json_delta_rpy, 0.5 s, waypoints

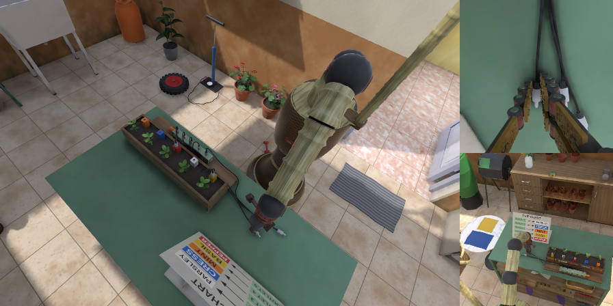R 702 194 23, 1 1 -100, -99 11 0, 13. Base. Camera 985 222 920, -43 -34 -84, -73 68 9

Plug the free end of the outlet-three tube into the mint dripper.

{"arm": {"position": {"x": 0.0, "y": 0.0, "z": 35.0}, "rotation": {"roll": 0.2, "pitch": 0.0, "yaw": 0.2}, "grip": 0.00}, "base": {"forward": -0.2, "left": 0.0, "turn_left": 0.0}}
